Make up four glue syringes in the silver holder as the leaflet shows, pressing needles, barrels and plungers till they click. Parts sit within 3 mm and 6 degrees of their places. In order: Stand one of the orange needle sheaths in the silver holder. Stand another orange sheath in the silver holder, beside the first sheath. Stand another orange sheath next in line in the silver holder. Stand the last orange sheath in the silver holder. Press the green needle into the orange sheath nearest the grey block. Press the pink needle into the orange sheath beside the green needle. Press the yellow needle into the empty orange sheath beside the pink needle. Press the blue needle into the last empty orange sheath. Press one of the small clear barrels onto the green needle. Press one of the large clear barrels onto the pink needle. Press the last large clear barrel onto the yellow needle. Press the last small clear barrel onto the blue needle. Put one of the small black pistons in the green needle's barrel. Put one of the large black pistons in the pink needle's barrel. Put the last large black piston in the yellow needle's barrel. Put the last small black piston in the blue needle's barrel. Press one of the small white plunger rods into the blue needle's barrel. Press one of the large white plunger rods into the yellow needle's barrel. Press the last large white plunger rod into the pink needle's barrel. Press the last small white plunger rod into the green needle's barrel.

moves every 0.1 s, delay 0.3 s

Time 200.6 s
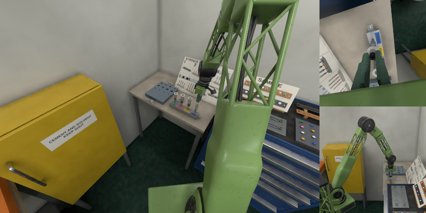C544 R566652415500600500439500421013e557491354 E495544

R499506500
R500505500
hold
hold
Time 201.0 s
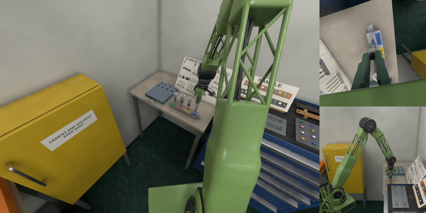C544 R566656416500600500439500421013e558493357 E495544

hold
R500500500499500500510
R500500500499500500506
hold
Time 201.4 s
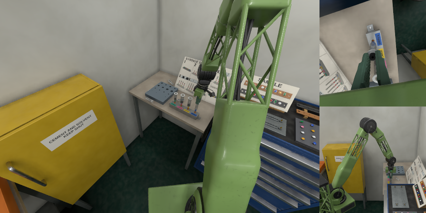C544 R566657416500600500439500421014e558493358 E495544

hold
hold
hold
R500496500
